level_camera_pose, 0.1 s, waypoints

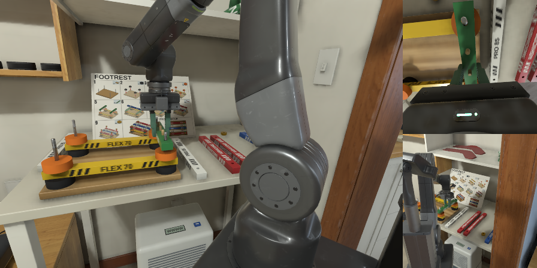R -119 182 577, 0 100 0, 94 0 34, 29. Base. Camera 286, 1 30 95, 100 -4 0
R470545394500600500594500534029 B500500500

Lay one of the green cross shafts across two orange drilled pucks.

R470548394500600500594500535001 B500499500
